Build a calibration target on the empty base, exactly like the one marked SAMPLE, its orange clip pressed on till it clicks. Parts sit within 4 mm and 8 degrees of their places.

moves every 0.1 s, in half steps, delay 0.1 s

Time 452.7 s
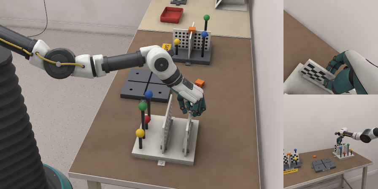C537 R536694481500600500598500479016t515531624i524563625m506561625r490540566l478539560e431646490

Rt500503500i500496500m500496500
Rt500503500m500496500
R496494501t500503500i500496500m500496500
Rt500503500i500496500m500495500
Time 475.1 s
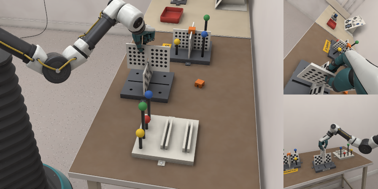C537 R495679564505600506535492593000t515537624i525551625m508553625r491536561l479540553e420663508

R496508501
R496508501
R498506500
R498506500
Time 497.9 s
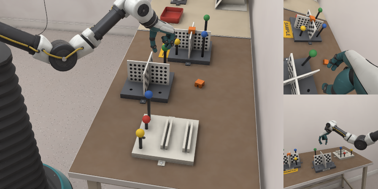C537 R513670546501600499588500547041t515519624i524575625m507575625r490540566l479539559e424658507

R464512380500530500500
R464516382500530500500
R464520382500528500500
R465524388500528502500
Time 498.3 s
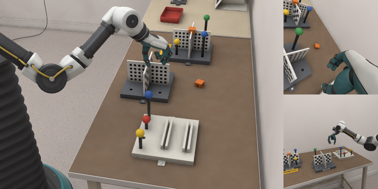C537 R506674519501600500597499525041t515519624i524575625m507575625r490540566l478540560e418660479

R467528404500522502500
R471530423500518502500
R482526454
R491522481
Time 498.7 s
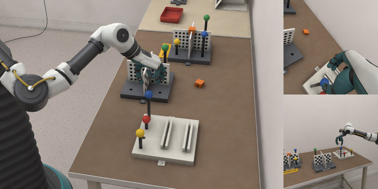C537 R501680503500600500599500513041t515519624i524575625m507575625r490540566l478540560e412651455

R498516498
R498512502500500500500
hold
hold
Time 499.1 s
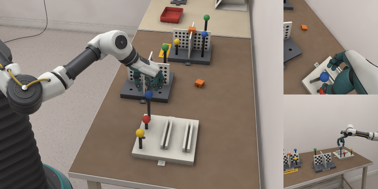C537 R501683503500600500599500513041t515519624i524575625m507575625r490540566l478540560e410651454

hold
hold
hold
R500498502
R501498504
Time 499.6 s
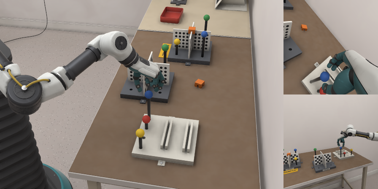C537 R501683503500600500599500513041t515519624i524575625m507575625r490540566l478540560e410651455

hold
hold
hold
R500510500t500505500i500495500m500495500
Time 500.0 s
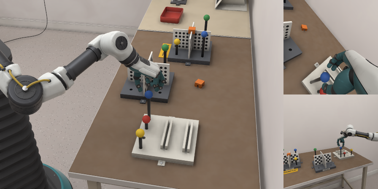C537 R501683503500600500599500513041t515519624i524575625m507575625r490540566l478540560e411652455

R500522498
R500526500t500505500i500495500m500495500
R498518500t500504500i500495500m500494500
R498508502t500504500i500495500m500495500
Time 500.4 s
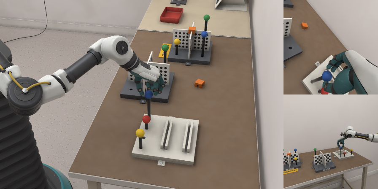C537 R501688503500600500599500513030t515524624i524569625m506569626r490540566l478540560e409655457

Rt500504500i500495500m500494500
R498498502t500505500i500494500m500494500
Rt500501500i500499500m500499500
Rt501511497i499496499m500496498r500500499l501500499
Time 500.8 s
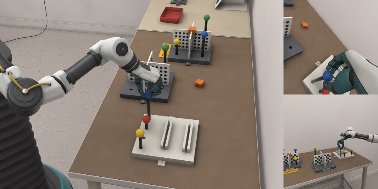C537 R501688503500600500599500513024t515525625i524565626m507565626r490540566l478540560e409655457

Rt502521493i498492497m499492496r500500497l501500497
Rt502527491i498488496m499488495
Rt502524492m499488495r500500497
Rt502524492i498486496m500487495r500500497l501500498
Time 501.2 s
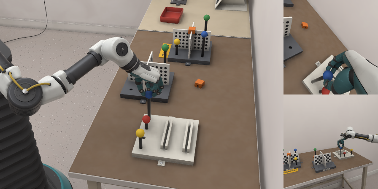C537 R501688503500600500599500513020t515529624i524565625m506564625r490540563l479540557e409655457

Rl501500498
Rr500500497l500500498
Rt502525491r500500497l500500498
hold
Rr500501497l500501498
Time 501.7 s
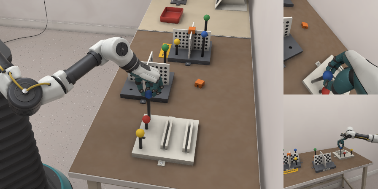C537 R501688503500600500599500513020t515528624i524564626m507563625r490540559l479540553e409655457

hold
Ri498487495r500498502l500500498
Rr500498502
Rr500498502
Rr500498502
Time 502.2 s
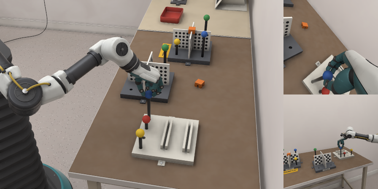C537 R501688503500600500599500513020t515528624i523564625m507563625r490537561l478540552e409655457

hold
Rr500498502
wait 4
R498480502
R498462502
R503448510
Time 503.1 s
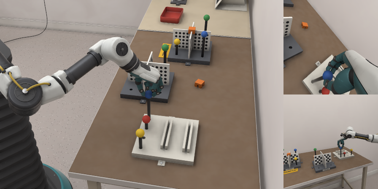C537 R501687503500600500599500513020t515528624i523564625m507563625r490536562l478540552e410653456

R505450524500502500500
R515454552500506500500
R523460582500512500500
R531472607500516500500
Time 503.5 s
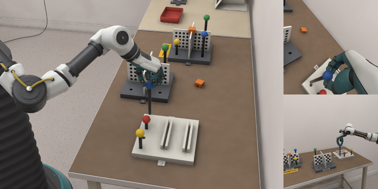C537 R503678509500600500599500511020t515528624i523564625m507563625r490536562l478540552e415659471

R532482619498518500500
R531496621498516500500
R528506617498514498500
R523516598
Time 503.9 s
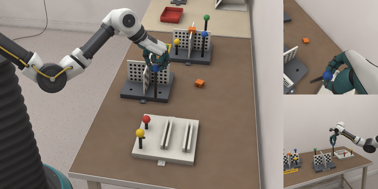C537 R511676534499600500600501498020t515528624i523564625m507563625r490536562l478540552e420663507

R516520576500504498500
R510522545
R503520520500502500500
R499516504
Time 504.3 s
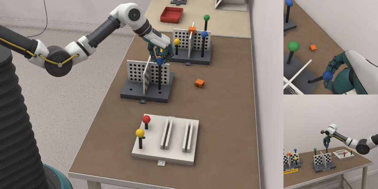C537 R513680544500600500600500497020t515528624i523564625m507563625r490536562l478540552e419661518

R496510501
R496504501500500498500
hold
hold
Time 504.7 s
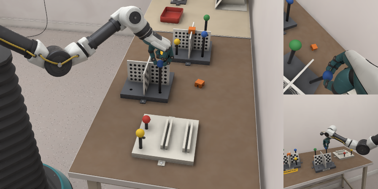C537 R513683544500600500600500496020t515528624i523564625m507563625r490536562l478540552e419662518

hold
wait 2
R498494498
R495494497
hold
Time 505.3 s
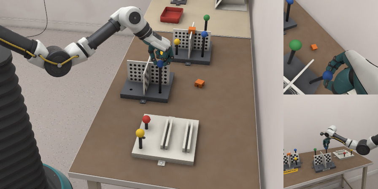C537 R513682544500600500600500496020t515528624i523564625m507563625r490536562l478540552e419662518

hold
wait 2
R498498502
R498502502
hold
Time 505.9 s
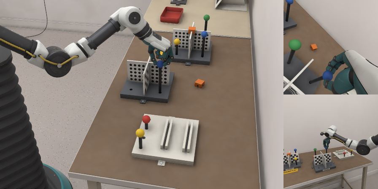C537 R513683544500600500600500496020t515528624i523564625m507563625r490536562l478540552e418662518

R496502501
R496502501
R496504501
R498502500
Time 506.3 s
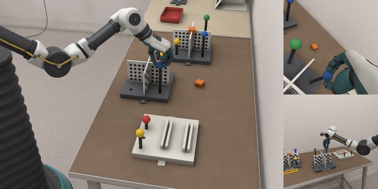C537 R513684544500600500600500496020t515528624i523564625m507563625r490536562l478540552e418663518

R498504500
R496506501
R496508501
R496508501
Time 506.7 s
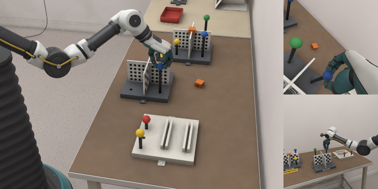C537 R513686544500600500600500496020t515528624i523564625m507563625r490536562l478540552e418663518

R498508500
R496506501
R496504501
hold
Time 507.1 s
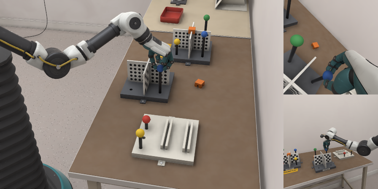C537 R513688544500600500600500496020t515528624i523564625m507563625r490536562l478540552e417664517

hold
Rt501519494i498490497m500491497
R498498500t500507498i499497499m500497499
R498496500t500499500i500501500m500501500
Rt500497500i500503500m500503500
R498492500t500495500i500505500m500505500
R496486501t500491500i500511500m500512500r500502502l500500503
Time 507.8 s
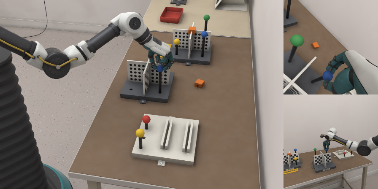C537 R513688544500600500600500496025t515526624i523566625m507566626r490536562l478540552e417664518

R496472501i500509500r500503502l500499503
R495464497t500496500i500505500m500506500r500502501l501499506
R494466483500502498500r500502501
R491474461500504498500m500499500
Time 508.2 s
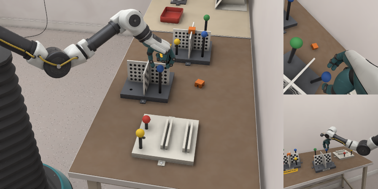C537 R513683544500600500600500496042t515518624i523575625m507576626r491538564l479539556e418663517

R482484430497512494500l500500502
R477488406497520490500r500501501
R471496391494526489500
R469500387494530487500l500500501
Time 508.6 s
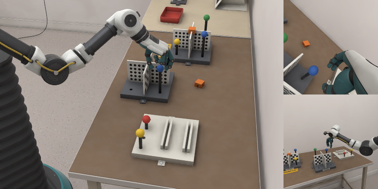C537 R510681530505600498599495487042t515518624i523575625m507575626r491539565l479539559e415668503

R464504386494532485500r499501501
R465508390494532485500
R463510390492534485500
R463514390492534485500
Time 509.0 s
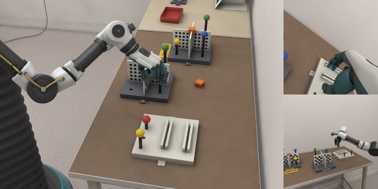C537 R505682507514599492593484466042t515518624i523575625m507575626r490540566l479539560e408670481

R461516390494534485500
R461520392494534485500
R457524395494534485500
R458528401494530487500
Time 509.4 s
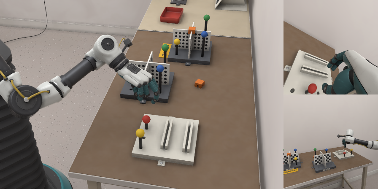C537 R497687482523596482578471445042t515518624i523575625m507575626r490540566l479539560e401664459

R462528416495522491500
R471530435495516493500
R481528462
R492524485
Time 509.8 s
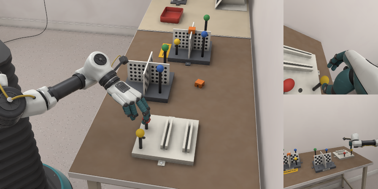C537 R491693468526594477570465437042t515518624i523575625m507575626r490540566l479539560e396655446

R498516498
R501510504
hold
hold
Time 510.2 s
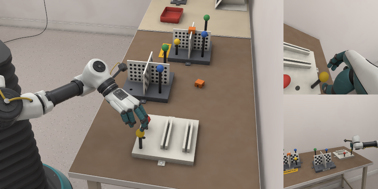C537 R491696468526594477570466437042t515518624i523575625m507575626r490540566l479539560e395657447

hold
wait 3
R501498504
hold
hold
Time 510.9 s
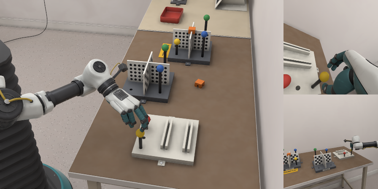C537 R491696468526594477570466437042t515518624i523575625m507575626r490540566l479539560e395658448

hold
R502508500500502500500t500505500i500495500m500494500
R505520495
R507524495i500495500m500494500
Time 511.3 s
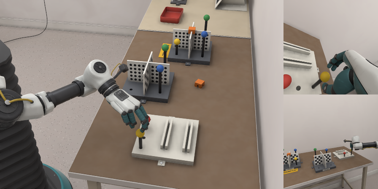C537 R492699467525594477569466436033t515522624i523571625m507570626r490540566l479539560e395660449

R506518497500500500500t500504500i500495500m500494500
R502508500i500495500m500494500
Rt500504500i500495500m500494500
Rt500504500i500495500m500494500
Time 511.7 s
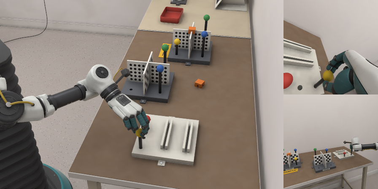C537 R492701467525594477569466436024t515525624i523565625m507564626r490540566l479539560e394662451

Rt500499500i500495500m500499500
R500498502i500495500
Rt500507499i500498499m499496498
Rt501518496i499495498m499491497r500500497l500500498
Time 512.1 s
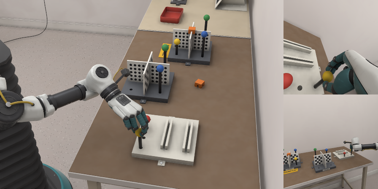C537 R493701467525594477569466436022t515525624i524563626m506563625r490540566l479539560e394662451

Rl501500497
Rt502518495i499493497m500491496
Rt502518495i499491497m500490496r500500497l501501497
hold
Rr500500497l501500498
